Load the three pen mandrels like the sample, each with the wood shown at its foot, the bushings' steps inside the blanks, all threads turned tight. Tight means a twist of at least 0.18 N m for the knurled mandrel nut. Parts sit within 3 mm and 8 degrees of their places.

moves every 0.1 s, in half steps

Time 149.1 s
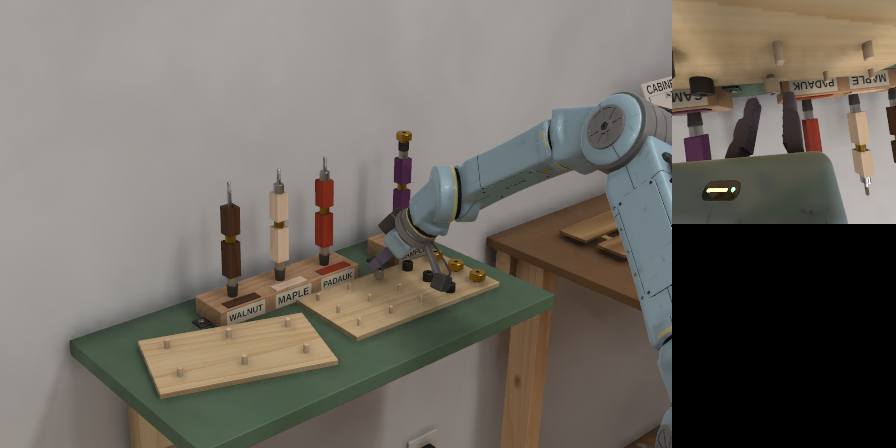C523 R516673614444575535448501415027e590596541

R501518501
R503508503
hold
R501500501
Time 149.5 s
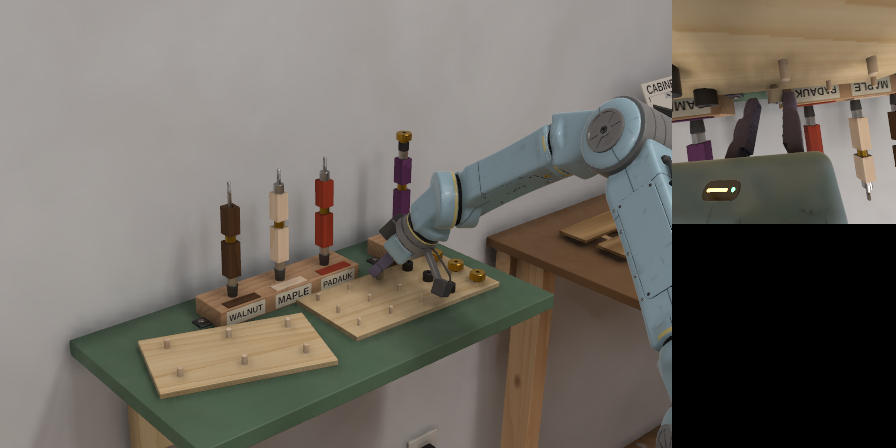C523 R516675615444575535448501415027e590597542

R500500500501500501481
R500500500
hold
hold
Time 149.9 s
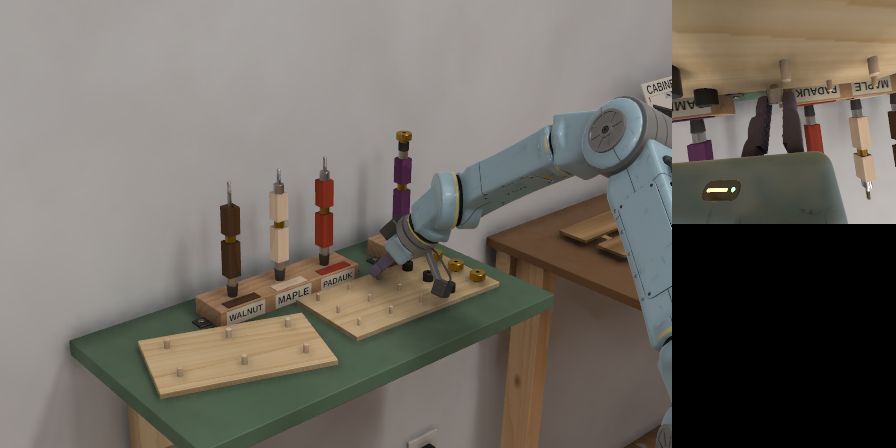C523 R516675615444575535448501415014e591597543

hold
hold
R500498500
R500486500
R500470500
